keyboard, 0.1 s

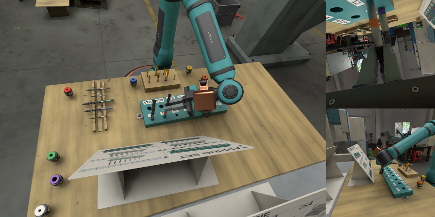R 74 516 360, -90 43 -3, 3 0 -100, 10. Camera 627, 9 83 56, 99 -11 0

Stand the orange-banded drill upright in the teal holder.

> f2 x10
